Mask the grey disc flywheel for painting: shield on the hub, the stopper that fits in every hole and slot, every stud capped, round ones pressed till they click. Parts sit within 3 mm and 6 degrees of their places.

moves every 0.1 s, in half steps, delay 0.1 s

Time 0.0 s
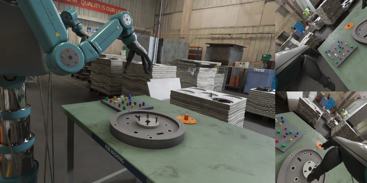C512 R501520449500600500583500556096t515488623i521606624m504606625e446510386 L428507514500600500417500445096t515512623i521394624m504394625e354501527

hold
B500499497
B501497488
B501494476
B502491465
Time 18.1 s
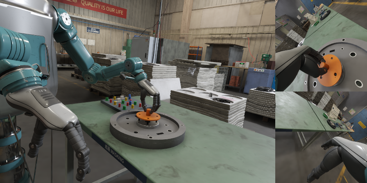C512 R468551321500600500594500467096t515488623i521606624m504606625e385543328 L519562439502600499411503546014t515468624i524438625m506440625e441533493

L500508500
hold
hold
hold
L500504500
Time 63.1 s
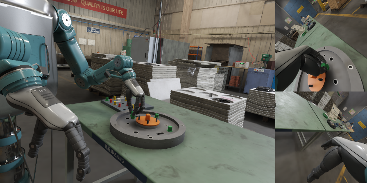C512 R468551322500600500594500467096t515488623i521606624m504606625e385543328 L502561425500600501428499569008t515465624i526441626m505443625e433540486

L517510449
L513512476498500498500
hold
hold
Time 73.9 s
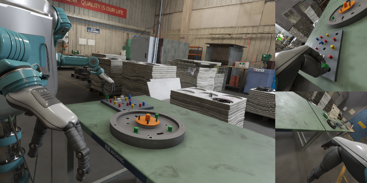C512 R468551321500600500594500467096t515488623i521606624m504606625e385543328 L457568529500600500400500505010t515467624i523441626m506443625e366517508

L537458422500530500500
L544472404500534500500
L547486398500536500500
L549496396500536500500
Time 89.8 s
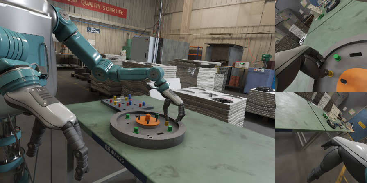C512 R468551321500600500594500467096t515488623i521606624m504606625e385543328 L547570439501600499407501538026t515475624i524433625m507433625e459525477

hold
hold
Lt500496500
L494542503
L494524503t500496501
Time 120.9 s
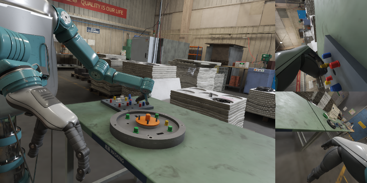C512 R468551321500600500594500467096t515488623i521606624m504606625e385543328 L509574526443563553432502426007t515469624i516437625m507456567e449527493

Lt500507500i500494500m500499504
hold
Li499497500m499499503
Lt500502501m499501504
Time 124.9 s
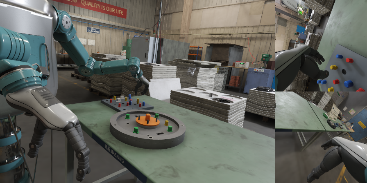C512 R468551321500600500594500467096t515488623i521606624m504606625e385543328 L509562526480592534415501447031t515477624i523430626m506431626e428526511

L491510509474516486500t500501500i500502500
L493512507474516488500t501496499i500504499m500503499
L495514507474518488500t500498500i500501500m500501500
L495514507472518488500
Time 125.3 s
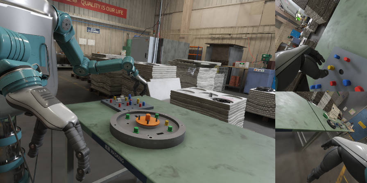C512 R468551321500600500594500467096t515488623i521606624m504606625e385543328 L508565527492598517409500458024t515473624i523434625m506434625e419527514

L495516507474514490500
L499518504479510493500
L500514502487508496500
L500508500e495496505
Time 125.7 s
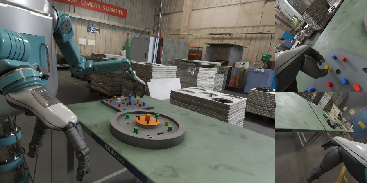C512 R468551321500600500594500467096t515488623i521606624m504606625e385543328 L508568527499600501406500467024t515473624i523434626m506434626e413527515

hold
hold
hold
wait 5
L500508500
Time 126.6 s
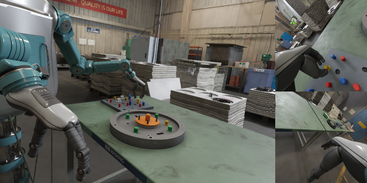C512 R468551321500600500594500467096t515488623i521606624m504606625e385543328 L508568527500600500405500468024t515473624i523434626m506434626e413526515

L500516500
L498520500
L500518500
L500512500
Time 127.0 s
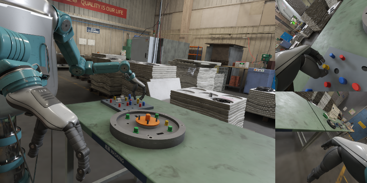C512 R468551321500600500594500467096t515488623i521606624m504606625e385543328 L508571527500600500405500468024t515473624i523434626m506434626e412527515

hold
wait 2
Lt500495500i500506500m500505500
hold
Lt500495500i500506500m500506500
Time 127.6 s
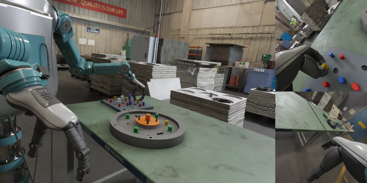C512 R468551321500600500594500467096t515488623i521606624m504606625e385543328 L508572527500600500405500468022t515472624i523435626m506435626e412527514

Lt500495500i500507500m500506500
Lt500496500i500506500m500506500
Lt500495500i500507500m500506500
Lt500500499i500502499m500506500
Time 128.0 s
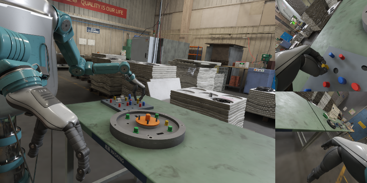C512 R468551321500600500594500467096t515488623i521606624m504606625e385543328 L508572527500600500405500468009t515467625i524442626m506442626e412527514

Lt500495498i499504498m500502498
Lt501488496i499506497m500503497
Lt502483495i499508498m500504497
L500492500i499508497
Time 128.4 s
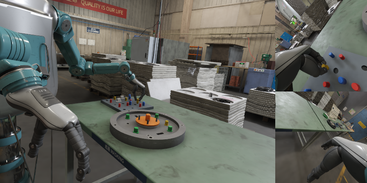C512 R468551321500600500594500467096t515488623i521606624m504606625e385543328 L508572527500600500405500468007t515467624i524444626m506445625e412527514

L500478500
L501464494m499506497
L503456479500502500500i497509497
L507460454500506500500
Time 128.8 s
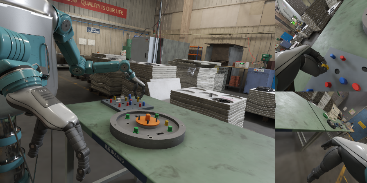C512 R468551322500600500594500467096t515488623i521606624m504606625e385543328 L508569527500600500405500468005t515465624i525444626m506444625e412526515

L513470425500510500500t502485495m500506497
L516484403500512500500i497510496
L516494392500512500500t503485495
L518498388498512500500
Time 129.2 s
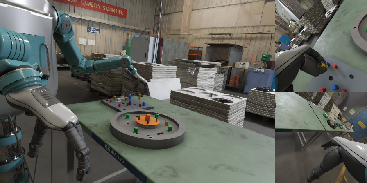C512 R468551321500600500594500467096t515488623i521606624m504606625e385543328 L510562513500600501404500474005t515464624i525444626m506445625e415527514

L518500388498512500500
L518500390498512500500
L518500390500512500500
L516500392500512500500
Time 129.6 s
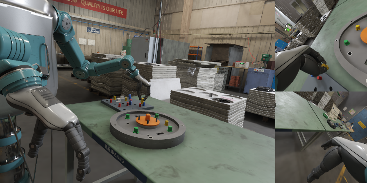C512 R468551321500600500594500467096t515488623i521606624m504606625e385543328 L514562490500600500402500482005t515465624i524444626m506445625e422531508

L515500399500510500500
L514504421498508500500
L515512451
L511514480
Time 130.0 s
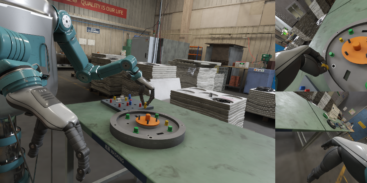C512 R468551321500600500594500467096t515488623i521606624m504606625e385543328 L517562470500600500401500489005t515465624i524444626m506445625e430534499

L505506493500500498500
L502502500
hold
hold
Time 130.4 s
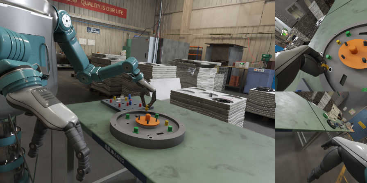C512 R468551321500600500594500467096t515488623i521606624m504606625e385543328 L519564467500600500401500489005t515465624i524444626m506445625e432535497

hold
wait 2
L498516500
L496530499
L500530500i497511496m500505498
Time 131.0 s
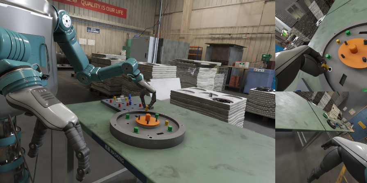C512 R468551321500600500594500467096t515488623i521606624m504606625e385543328 L518566467500600500401500489005t515465624i524444626m506445625e431535497

L505520503
L507514505
L505514505
L505512503
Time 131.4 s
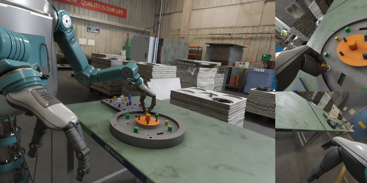C512 R468551321500600500594500467096t515488623i521606624m504606625e385543328 L519570468500600500401500489005t515465624i524443626m506445625e430536497

L500512500
hold
hold
hold
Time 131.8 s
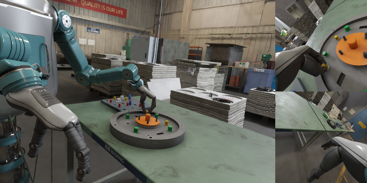C512 R468551321500600500594500467096t515488623i521606624m504606625e385543328 L519572468500600500401500489005t515465624i524443626m506445625e430536496

L500502500t501492498i499506498m500502499
L500506500t499500500i500501500m500501500
Lt500501500i500499500m500499500
Lt500501500i499498500m500498500
Lt500502500i499498500m500497500
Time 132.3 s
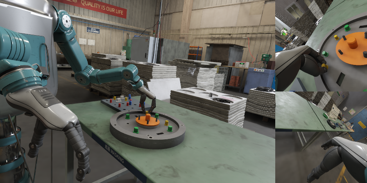C512 R468551321500600500594500467096t515488623i521606624m504606625e385543328 L519573468500600500401500489008t515466625i524443626m506445625e429536496

Lt500502500i500497500m500497500
L500496500t500509500i500490499m500489500
L500490500t500507500i500492499m500491500
L506480501t500504500
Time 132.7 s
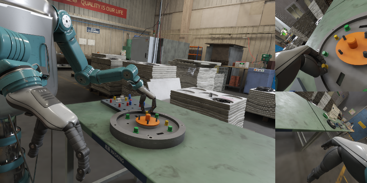C512 R468551321500600500594500467096t515488623i521606624m504606625e385543328 L519573468500600500401500489016t515469625i524438626m506440625e429536496

L512474500i500499500
L522482501
L527496502
L520512501
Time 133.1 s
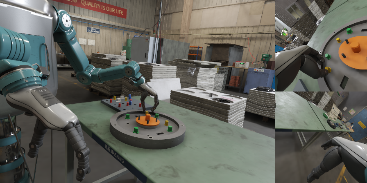C512 R468551321500600500594500467096t515488623i521606624m504606625e385543328 L522569468500600500401500489026t515474625i524433626m506433625e432535496

L508522501
L500530500
L498542500t500498500
L498542500t501497500
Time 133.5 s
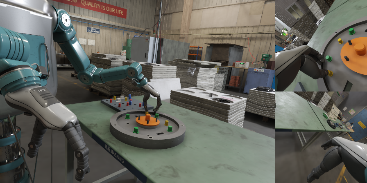C512 R468551321500600500594500467096t515488623i521606624m504606625e385543328 L525570468501600500401501489027t514475625i524433626m506433625e434535495

hold
Lt502496500
Lt503495500
Lt503494500
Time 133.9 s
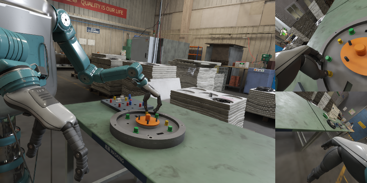C512 R468551321500600500594500467096t515488623i521606624m504606625e385543328 L525570468500600499401500489028t513476624i524433626m506433625e435535495

L496532503
L496512503t504494500
L496496501t504494500
L498482500
L495472509t501498500
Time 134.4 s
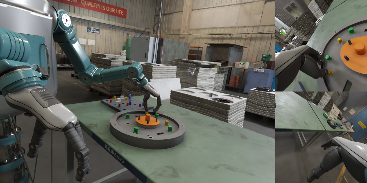C512 R468552322500600500594500467096t515488623i521606624m504606625e385543328 L524570468499600500401499490024t516472625i524433626m506433625e435535495

L487470524500498498500t498502500
L475480550500496500500t498503500
L464490572500494500500t498503500
L454498588500492500500
